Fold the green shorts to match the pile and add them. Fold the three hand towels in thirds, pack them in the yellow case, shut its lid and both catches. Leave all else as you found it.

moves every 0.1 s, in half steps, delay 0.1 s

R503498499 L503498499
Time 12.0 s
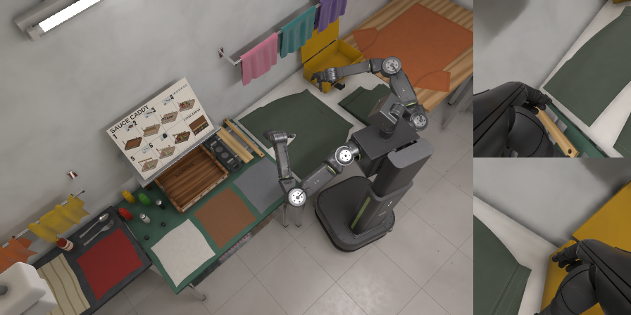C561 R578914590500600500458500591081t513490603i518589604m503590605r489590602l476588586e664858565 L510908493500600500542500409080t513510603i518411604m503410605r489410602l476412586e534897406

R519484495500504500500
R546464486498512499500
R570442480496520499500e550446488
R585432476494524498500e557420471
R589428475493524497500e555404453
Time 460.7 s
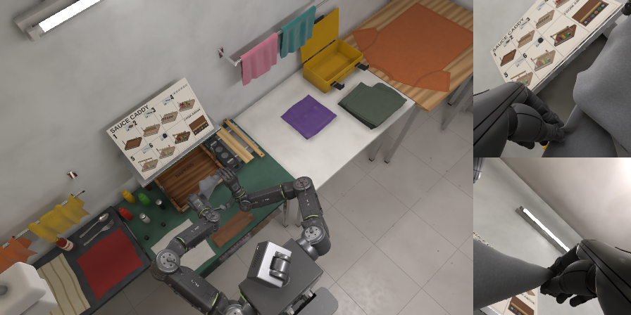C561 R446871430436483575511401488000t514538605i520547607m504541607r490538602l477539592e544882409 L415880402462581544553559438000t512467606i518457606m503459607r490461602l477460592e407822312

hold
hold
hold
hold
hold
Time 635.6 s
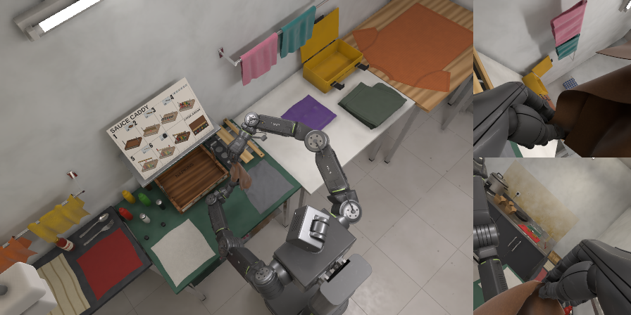C561 R467851434472588463443453432000t513533606i516544606m502543607r489538602l476540591e557818436 L473904435598479502502500400000t513464605i519457605m504460606r490461603l476460592e458894344

R543502528492532493500e564502517 L488468482497480518500
R542500530493532491500e560500511 L487470484497480518500e470510445
R540500529493532491500 L487470484499480519500
R540500529495532491500 L487470484499480519500
R540500529495532491500e558502506 L486468481499482519500
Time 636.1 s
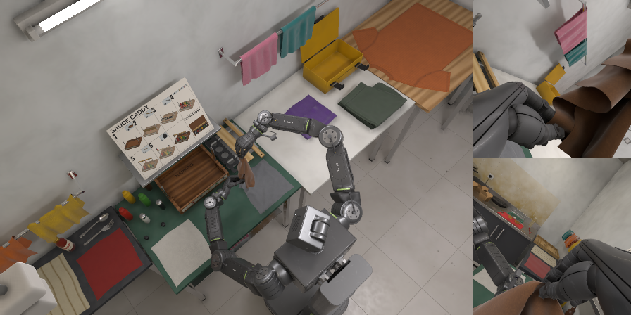C561 R475851441469588466427454449000t513533606i516544606m502542607r489538602l476540591e571817439 L470898433598492516516499401000t513464605i519457605m504461606r490462603l476460592e450897331

R542500530495532491500 L488468482499482519500
R542502530493532491500 L487470484498482516500
R540502529492532493500e551506501 L489470485497480518500
R533506524490530492500e544512502 L487466484496480520500
R525512518490528494500e537516504 L489460485496480522500
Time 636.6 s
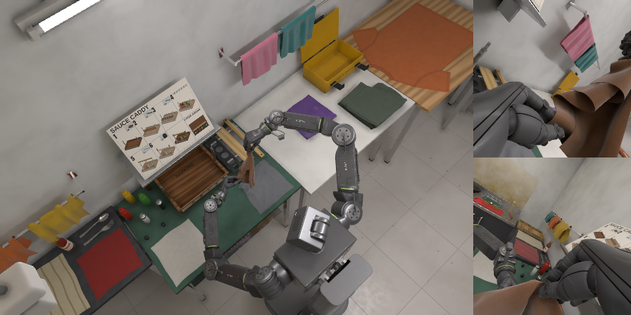C561 R483852447466589469415457470000t513534606i516544606m503542607r489538602l476540591e584816439 L467893430595506529529500404000t513464605i519456605m504461606r490462603l476460592e443894321

R520516514490526494500e528516505 L489458485495482524500
R517520511490524494500 L489456485492482525500
R517520511488524493500 L490456483492482525500
R517520511487524495500 L490456483492480525500
R517520511487524495500e523514501 L491456484494480526500
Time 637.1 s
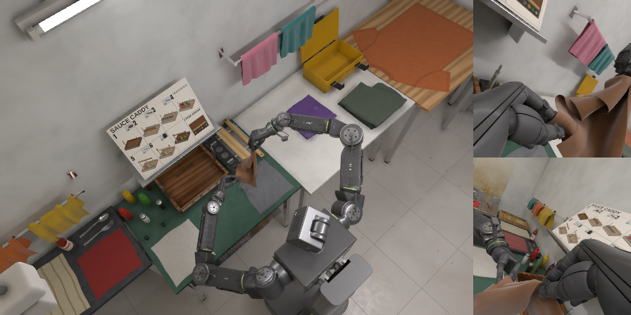C561 R487855451465588468409460491000t513534606i516544606m503542607r489538602l476540591e591819439 L465885428588524541542502409000t513464605i519456605m504461606r490462603l476460592e433882314

R519520512489524496500e523514501 L491456484494480526500
R519520512489524496500 L491456484493482523500
R519520512487524495500 L491456484493482523500e485440490
R517520511487524495500 L491456484492480525500e492468488
R517520511488524493500 L491456486492478525500e496480494
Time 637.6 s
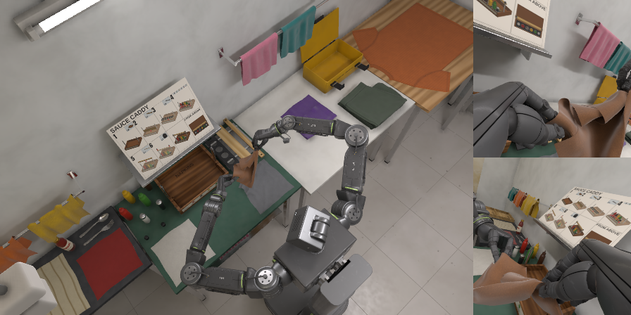C561 R491860455462586467408464512000t513534606i516545606m503542607r489538602l476540591e597821439 L462876425574542552555506416000t513464605i519456605m504461606r490462603l476460592e425861309

R517520511490524494500 L491456486492478525500
R518520509487524495500 L490456487494480526500
R510524502486522497500 L492462488494482526500
R500528496486520497500 L491468490492482527500
R489532489488518497500 L493472491492484527500
